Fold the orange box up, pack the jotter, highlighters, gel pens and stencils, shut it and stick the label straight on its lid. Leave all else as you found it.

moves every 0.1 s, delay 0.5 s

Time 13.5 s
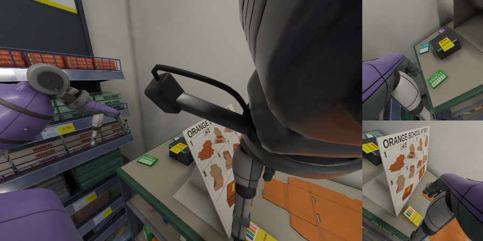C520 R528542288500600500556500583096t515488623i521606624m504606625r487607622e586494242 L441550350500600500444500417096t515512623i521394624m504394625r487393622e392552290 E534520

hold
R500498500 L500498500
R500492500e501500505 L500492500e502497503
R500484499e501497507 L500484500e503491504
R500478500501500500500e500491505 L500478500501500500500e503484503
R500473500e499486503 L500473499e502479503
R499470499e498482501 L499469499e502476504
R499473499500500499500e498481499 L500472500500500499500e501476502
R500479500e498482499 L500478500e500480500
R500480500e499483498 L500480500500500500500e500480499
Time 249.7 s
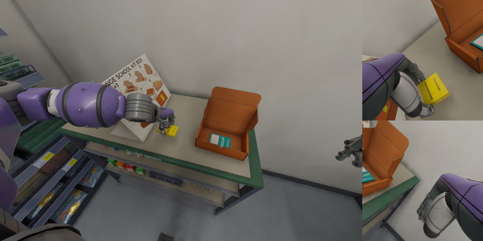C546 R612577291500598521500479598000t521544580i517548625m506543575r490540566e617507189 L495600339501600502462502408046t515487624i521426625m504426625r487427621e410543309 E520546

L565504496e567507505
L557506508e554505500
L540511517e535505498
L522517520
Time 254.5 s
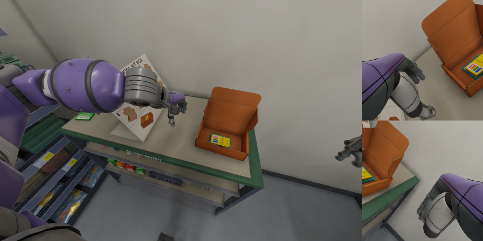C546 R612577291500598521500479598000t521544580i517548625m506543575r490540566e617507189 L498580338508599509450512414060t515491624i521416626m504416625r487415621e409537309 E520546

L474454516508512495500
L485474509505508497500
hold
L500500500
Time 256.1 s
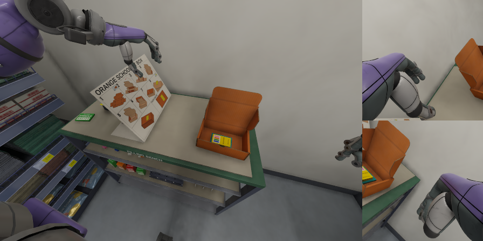C546 R612577291500598521500479598000t521544580i517548625m506543575r490540566e617507189 L477540352529593524428537441060t515491624i521416626m504416625r487415621e388529285 E520546

B493529483
B493531482
B492532481
B491535479
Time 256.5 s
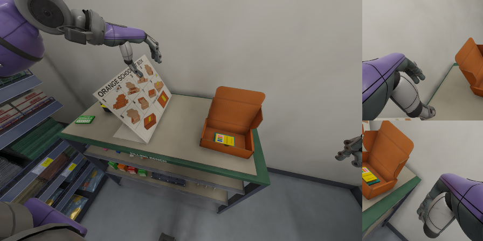C546 R612577291500598521500479598000t521544580i517548625m506543575r490540566e618507190 L477540352529593524428537441060t515491624i521416626m504416625r487415621e389529285 E520546

B491536478
B490538477
B490539477
B490540477
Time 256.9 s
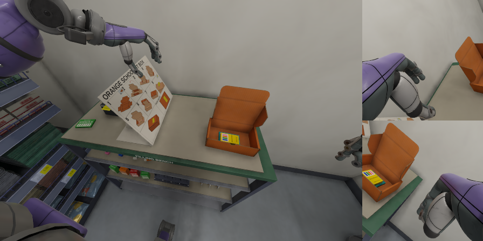C546 R612577291500598521500479598000t521544580i517548625m506543575r490540566e617507189 L477540352529593524428537441060t515491624i521416626m504416625r487415621e388529285 E520546

B490540476
B490541475
B490541475
B490542475
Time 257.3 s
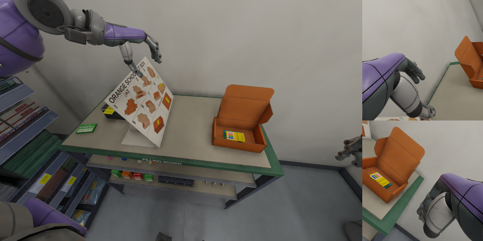C546 R612577291500598521500479598000t521544580i517548625m506543575r490540566e619507190 L477540352529593524428537441060t515491624i521416626m504416625r487415621e390529284 E520546

B490541476
B490542475
B490541476
B490540476
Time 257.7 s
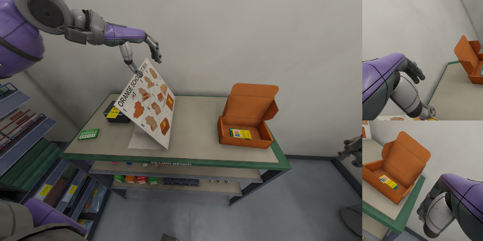C546 R612577291500598521500479598000t521544580i517548625m506543575r490540566e619507190 L477540352529593524428537441060t515491624i521416626m504416625r487415621e390529284 E520546

B490540476
B491538477
B491536478
B491535479
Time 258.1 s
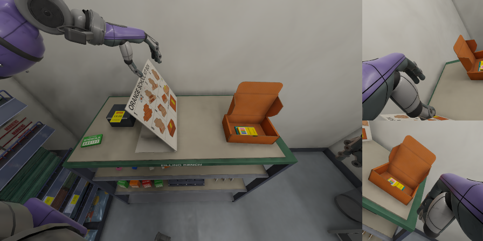C546 R612577291500598521500479598000t521544580i517548625m506543575r490540566e620507190 L477540352529593524428537441060t515491624i521416626m504416625r487415621e390529284 E520546

B491534480
B492531482
B493529483
B493527484
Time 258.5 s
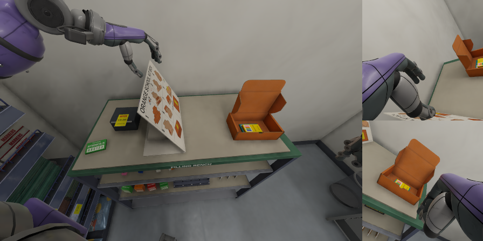C546 R612577291500598521500479598000t521544580i517548625m506543575r490540566e620507190 L477540352529593524429538441060t515491624i521416626m504416625r487415621e390529285 E520546

B494525485
L500500500 B494523486
B495521487
B496517489
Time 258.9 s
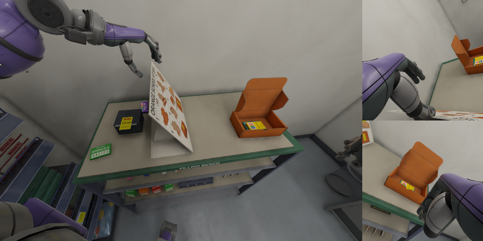C546 R612577291500598521500479598000t521544580i517548625m506543575r490540566e619507190 L477540352529593524429538441060t515491624i521416626m504416625r487415621e390529285 E520546

B496514492
B497512493
B498509495
B499505497
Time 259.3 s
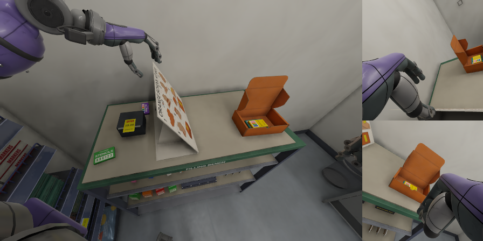C546 R612577291500598521500479598000t521544580i517548625m506543575r490540566e617507189 L477540352529593524428537441060t515491624i521416626m504416625r487415621e389529286 E520546

B499502499
hold
hold
hold
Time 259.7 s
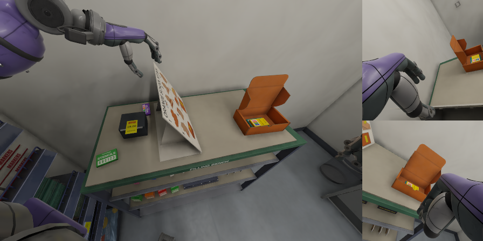C546 R612577291500598521500479598000t521544580i517548625m506543575r490540566e617507189 L477540352529593524429538441060t515491624i521416626m504416625r487415621e389529286 E520546

hold
L481510516503505507500i500499500
L462520531506511515500
L452526538507513519500
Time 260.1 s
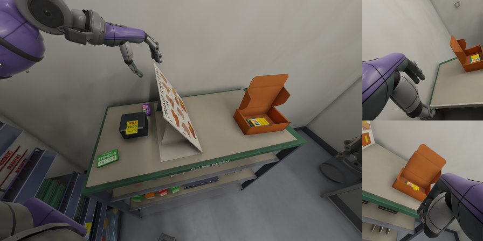C546 R612577291500598521500479598000t521544580i517548625m506543575r490540566e617507189 L477540352529593524428537441060t515491624i521416626m504416625r487415621e388529286 E520546

L453527538507513519500
L456529537507513518500
L461533536507512517500
L472544535506509513500
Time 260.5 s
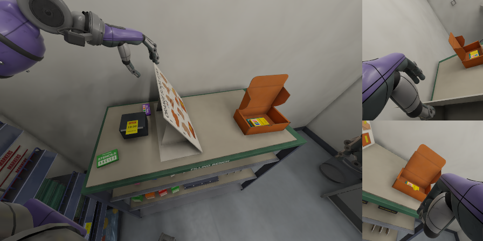C546 R612577291500598521500479598000t521544580i517548625m506543575r490540566e617507189 L469544358521594526421532448060t515491624i521416626m504416625r487415621e388529286 E520546

L488553532504505508500
L498561530502502505500e514511519
L503561528501501503500e517512521
L505560527502501502500
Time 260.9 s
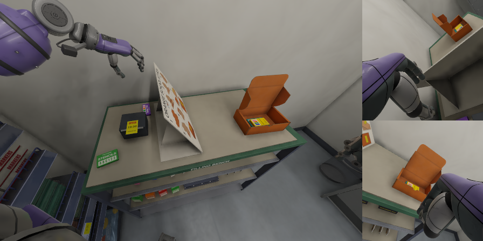C546 R612577291500598521500479598000t521544580i517548625m506543575r490540566e617507189 L452555372505595532408517464060t515491624i521415626m504416625r487415621e390530289 E520546

L505561526502501502500
L504553523501501502500
L504543519501501501500
L503525511
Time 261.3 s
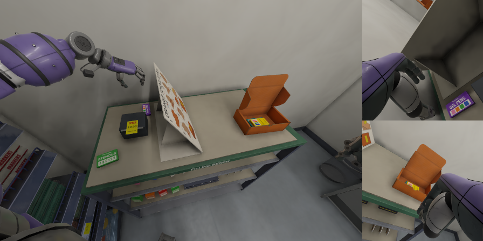C546 R612577291500598521500479598000t521544580i517548625m506543575r490540566e617507189 L447577385497593536405508471060t515491624i521415626m504416625r487415621e395534295 E520546

L501509503
L500500500
hold
L501504500
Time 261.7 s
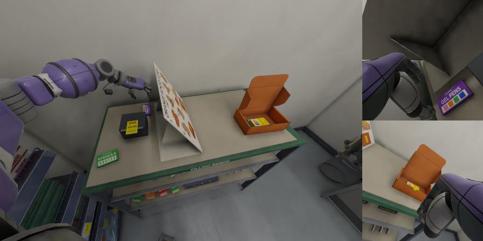C546 R612577291500598521500479598000t521544580i517548625m506543575r490540566e617507189 L448601396495593537404506473060t515491624i521415626m504416625r487415621e404542304 E520546

L500521499500501500500
L498539498500502500500
L498541498500502500500
L499531499e509513503
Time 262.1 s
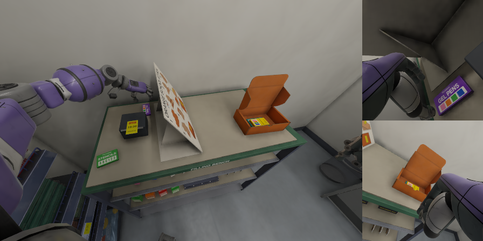C546 R612577291500598521500479598000t521544580i517548625m506543575r490540566e617507189 L449605398496593537404506473060t515491624i521415626m504416625r487415621e408546307 E520546

L500521499
L500515500
L500508500
hold
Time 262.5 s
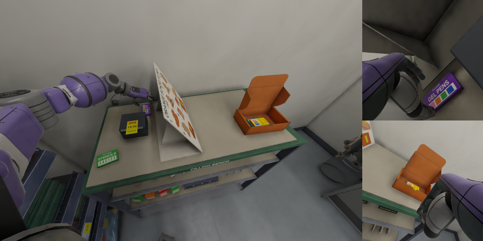C546 R612577291500598521500479598000t521544580i517548625m506543575r490540566e617507189 L448616397496593537403506475060t515491624i521415626m504416625r487415621e410550307 E520546

hold
L499505501500501500500
Lt502500501
hold
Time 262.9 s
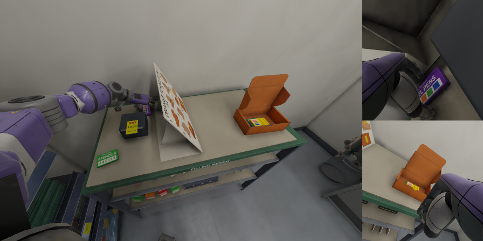C546 R612577291500598521500479598000t521544580i517548625m506543575r490540566e617507189 L448623397496593538403506475061t515491624i521415626m504416625r487415621e413554308 E520546

Lt501496501i500502500m500503500r501503500
Lt501495500i500505500m500505500r501505500
Lt501496500m500505500
Lt500496500i500505500m500505500r500505500
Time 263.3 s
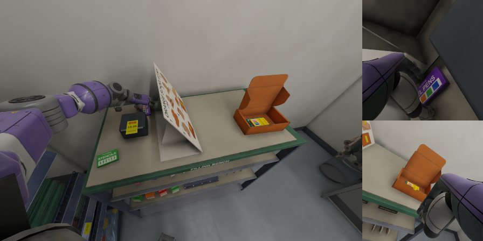C546 R612577291500598521500479598000t521544580i517548625m506543575r490540566e617507189 L448623397495592538403505475060t514491624i521415626m504416625r487415621e413554309 E520546

Lt500495500i500505500m500505500r500505500
Li500505500m500505500r500505500
Li500506500m500505500r500505500
Li500506500m500505500r500505500
Lt501494500i500506500m500505500r500505500
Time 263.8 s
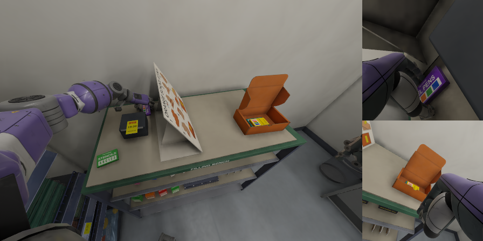C546 R612577291500598521500479598000t521544580i517548625m506543575r490540566e617507190 L448623397495592538403505475055t515490624i521419626m504420625r488419621e413554309 E520546

Li500506500m500505500r500505500
Li500507500m500506500r500505500
Lt500493500i500507500m500506500r500505500
Li500508499m500506500r500505500
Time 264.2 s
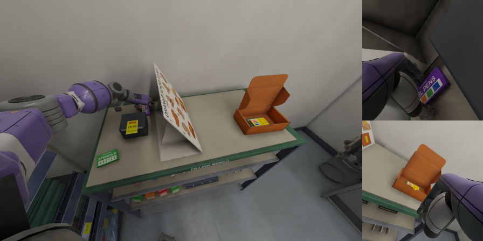C546 R612577291500598521500479598000t521544580i517548625m506543575r490540566e617507189 L448623397495592538403505475049t514489624i521425626m504426625r488426621e413554309 E520546

Lt501498500i500509499m500500499r500505500
Li500510499r500505500
Lt501494500i500504499m500503499r500505500
Lt501484499i500507498m500506499
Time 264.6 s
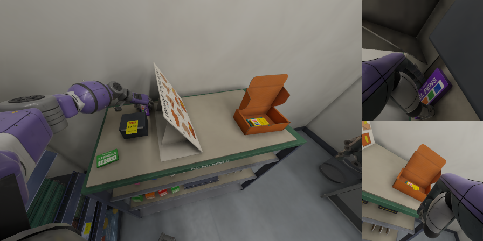C546 R612577291500598521500479598000t521544580i517548625m506543575r490540566e617507189 L448623397495592538403505475045t515490624i521428626m504432626r488431621e413554309 E520546

Lt502476497i500511496m500508498
Lt502474496i500513496
Lt502474496i499513496m500508498r500501500
L500505500t502475496
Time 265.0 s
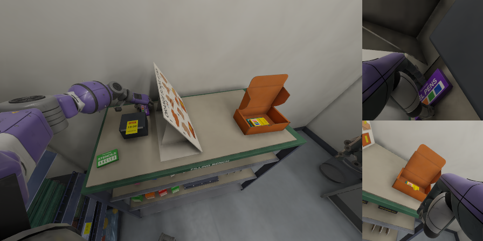C546 R612577291500598521500479598000t521544580i517548625m506543575r490540566e617507189 L449623397496592538403506476042t514490624i521433626m504433625r488437621e413554309 E520546

hold
hold
L500497500
L500488500
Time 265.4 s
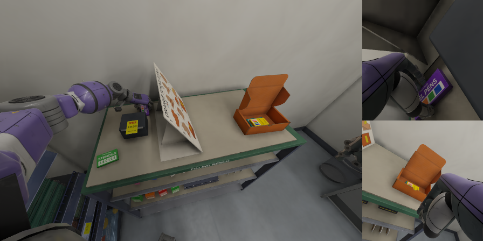C546 R612577291500598521500479598000t521544580i517548625m506543575r490540566e617507189 L448623397496592538403506476039t514488624i521434626m504436625r488441621e413554308 E520546

L500470501t502479497i500512497
L500454500t501483498i500511497m501505498
L500440498
L499434496e484469493
L498432488499499499500e480469488
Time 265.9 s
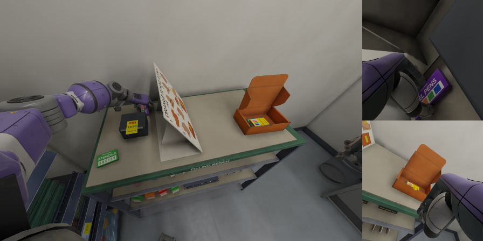C546 R612577291500598521500479598000t521544580i517548625m506543575r490540566e617506189 L448622397496592538403505476038t514487624i520433626m503436625r488442621e412554308 E520546

L497436479499499498500e477474481
L495439471499499498500t501482498
L495439467499498497500t501480497i499513496m500506497
L499442463498497496500t502477496i499514496m501507497
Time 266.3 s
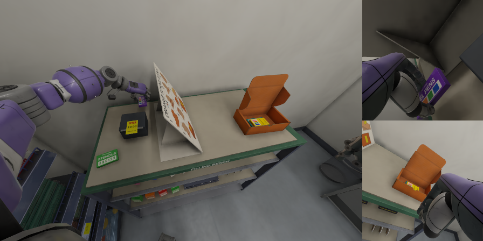C546 R612577291500598521500479598000t521544580i517548625m506543575r490540566e617506189 L448602396496592538403506476038t514487624i521433626m504436626r488442621e407546306 E520546

L506443462497496494500
L521454463495492489500
L536463463493488484500t501477496
L547469462491486481500
